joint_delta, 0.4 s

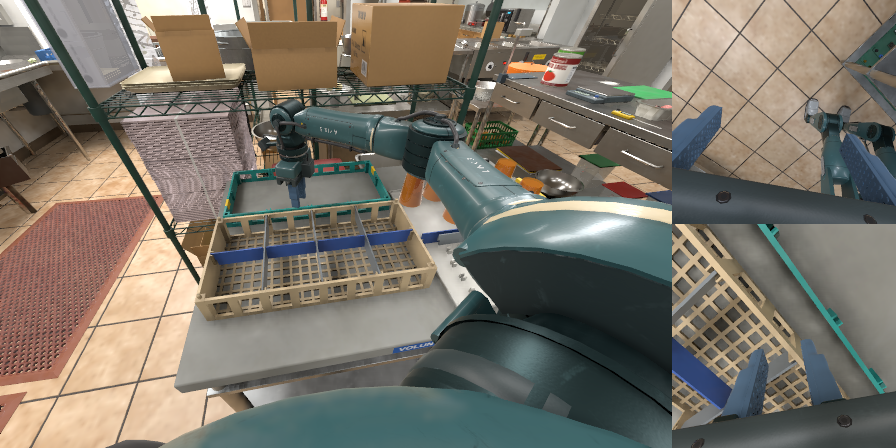R joints 83 42 -84 64 -95 89 -13, 578 -328 115, 0 0 -100, 57 -82 0, 32. L joints 113 83 -95 106 -82 106 -155, 374 433 257, 0 0 -100, 0 -100 0, 110. Torso joints 432. Base. Head -40 42. Camera 94 -54 517, 57 -48 -67, -64 -77 0

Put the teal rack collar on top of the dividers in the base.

R498464497349499480222500 B500500500
